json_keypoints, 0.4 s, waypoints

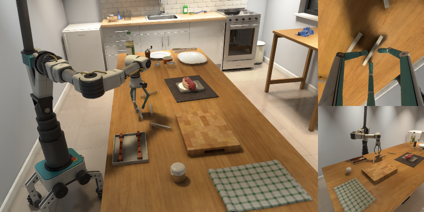R 411 -471 49, 3 -2 -100, -87 48 -4, 41, tips 0 -18 199, 27 16 199, -27 16 199. Base. Camera -413 -1569 783, 59 66 -47, 73 -68 -4
{"arm": {"points": [407.4, -468.2, 168.9, 437.9, -485.8, 50.2, 384.7, -456.2, 47.7], "thumb": [0.0, -17.9, 199.2], "index": [27.1, 15.9, 199.2], "middle": [-27.2, 15.5, 199.2]}, "base": [0.0, 0.0, 0.000]}

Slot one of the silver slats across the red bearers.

{"arm": {"points": [406.4, -472.7, 134.4, 436.7, -489.2, 15.6, 384.1, -459.4, 13.4], "index": [26.8, 15.8, 199.1], "middle": [-26.9, 15.3, 199.2]}, "base": [0.0, 0.1, 0.000]}
